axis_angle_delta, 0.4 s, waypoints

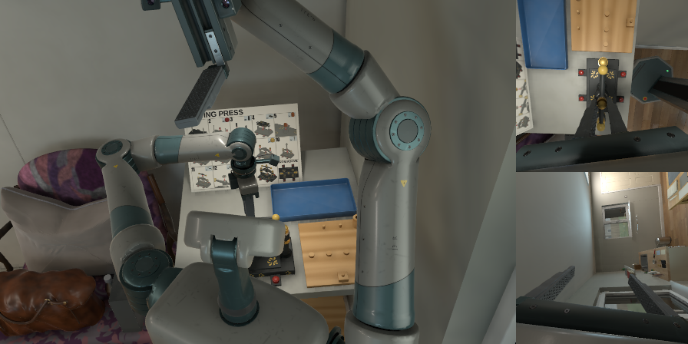R -2 -6 1904, -93 -35 9, 1 -25 -97, 128. L 504 277 1078, -1 0 -100, -73 -68 0, 22. Base. Camera -316 -307 2119, 63 41 -66, 49 -87 -7

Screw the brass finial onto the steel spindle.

right position: 0.0 0.0 0.0
left position: 0.0 0.0 -0.2; rotation: -0.01 0.01 1.00 8.7; gripper: 3.7
base: 0.0 0.0 0.0
